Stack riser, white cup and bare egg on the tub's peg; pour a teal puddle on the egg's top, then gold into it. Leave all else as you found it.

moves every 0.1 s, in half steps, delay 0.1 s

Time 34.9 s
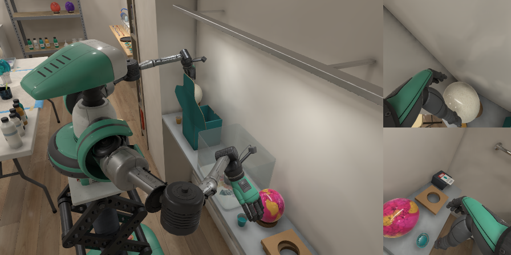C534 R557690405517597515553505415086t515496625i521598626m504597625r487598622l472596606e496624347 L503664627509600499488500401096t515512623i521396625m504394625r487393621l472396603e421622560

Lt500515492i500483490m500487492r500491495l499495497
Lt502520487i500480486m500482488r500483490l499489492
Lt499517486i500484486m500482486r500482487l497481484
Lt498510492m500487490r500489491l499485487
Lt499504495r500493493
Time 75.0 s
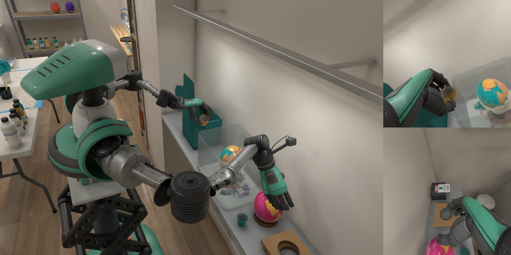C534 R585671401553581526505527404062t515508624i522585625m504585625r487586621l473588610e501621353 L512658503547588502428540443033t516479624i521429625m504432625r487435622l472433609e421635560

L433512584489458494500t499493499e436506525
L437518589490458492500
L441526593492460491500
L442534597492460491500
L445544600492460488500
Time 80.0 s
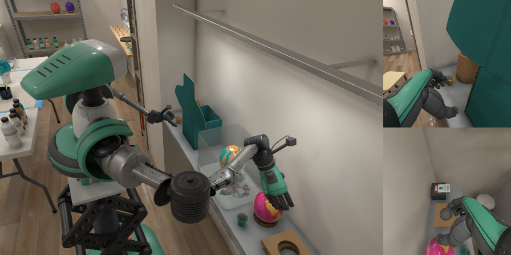C534 R585671401553581526505527404062t515508624i522585625m504585625r487586621l473588610e501621353 L475716582561576525522514403062t515492624i521415626m504415625r487414622l472412609e378645564

L504490391499498501500
L506486395
L505486401e539526495
L501486421e534518496
L500488443
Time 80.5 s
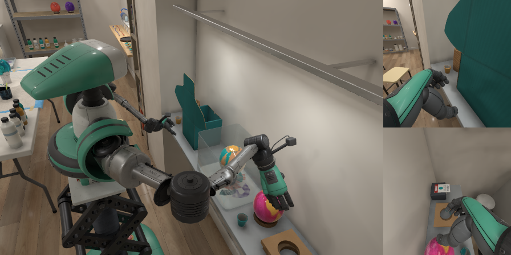C534 R585671401553581526505527404062t515508624i522585625m504585625r487586621l473588610e501621353 L475713556560576525522514404062t515492624i521415626m504415625r487414622l472412609e387651562

L499494469
hold
hold
hold
hold
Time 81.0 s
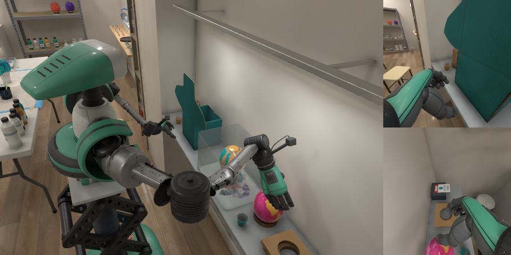C534 R585671402553581526505527404062t515508624i522585625m504585625r487586621l473588610e501621353 L475711550560576525522514403062t515492624i521415626m504415625r487414622l472412609e388653562

hold
hold
hold
hold
hold
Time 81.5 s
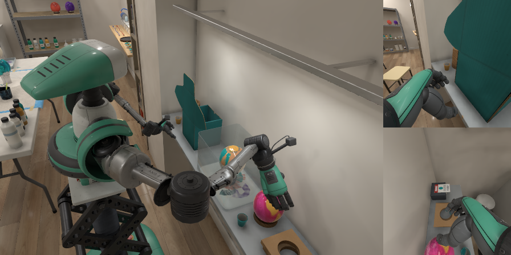C534 R585671401553581526505527404062t515508624i522585625m504585625r487586621l473588610e501621353 L475711550560576525522514403062t515492624i521415626m504415625r487414622l472412609e388653562

hold
hold
hold
hold
hold
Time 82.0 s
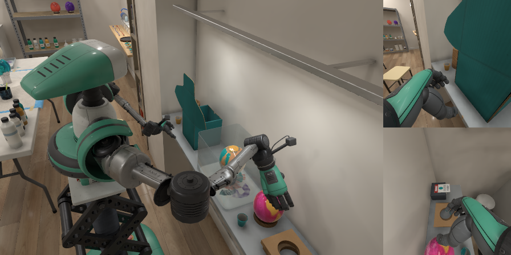C534 R585671401553581526505527404062t515508624i522585625m504585625r487586621l473588610e501621353 L475711550560576525522514403062t515492624i521415626m504415625r487414622l472412609e388653562

hold
hold
hold
hold
hold
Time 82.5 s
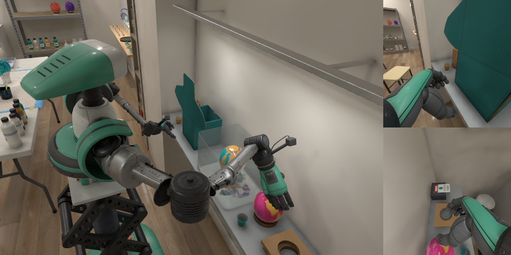C534 R585671401553581526505527404062t515508624i522585625m504585625r487586621l473588610e501621353 L475711550560576525522514403062t515492624i521415626m504415625r487414622l472412609e388653562

done
